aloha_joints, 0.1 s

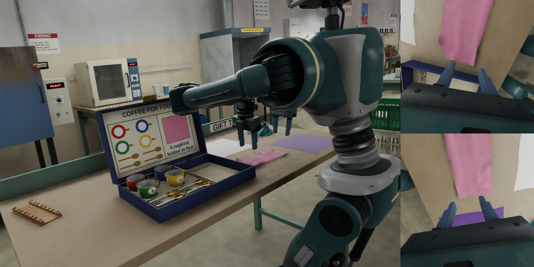R joints 94 66 -113 124 -99 66 -31, 369 -243 104, 6 11 -99, 100 0 6, 54. L joints 79 19 -94 109 -106 80 1, 370 -12 104, 6 -10 -99, -100 0 -6, 54. Torso joints 421. Base. Camera -372 860 449, 74 -63 -24, -66 -75 -10
[1.372, 0.324, -1.646, 1.895, -1.852, 1.398, 0.022, 0.49, 1.648, 1.146, -1.972, 2.170, -1.731, 1.155, -0.534, 0.49, 0.421, 0.000, 0.000, 0.000]

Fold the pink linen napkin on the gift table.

[1.372, 0.323, -1.646, 1.895, -1.855, 1.398, 0.027, 0.49, 1.647, 1.146, -1.971, 2.170, -1.730, 1.156, -0.534, 0.49, 0.421, 0.000, 0.000, 0.000]
